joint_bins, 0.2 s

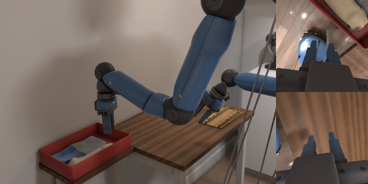R joints -13 -28 124 14 -63 -84, 366 -103 119, 48 34 -81, 86 -1 50, 31. L joints 8 15 97 -2 -113 22, 512 279 168, -2 4 -100, 51 -86 -4, 25. Torso joints 741. Base. Camera -369 986 702, 67 -67 -33, -72 -70 -5

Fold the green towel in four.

129 128 128 129 128 126 84 127 128 128 128 128 129 67 128 134 92 128
